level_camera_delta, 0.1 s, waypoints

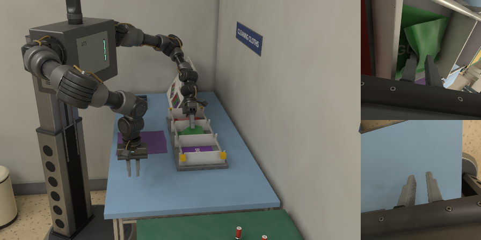R -173 753 1167, 0 100 0, -99 0 -12, 20. L 70 795 1671, 8 77 -64, 9 -64 -76, 16. Base. Camera 1662, 0 41 91, 100 -1 0

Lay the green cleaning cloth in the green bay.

R500500500500500500512 L500501501500500500500 B500500500
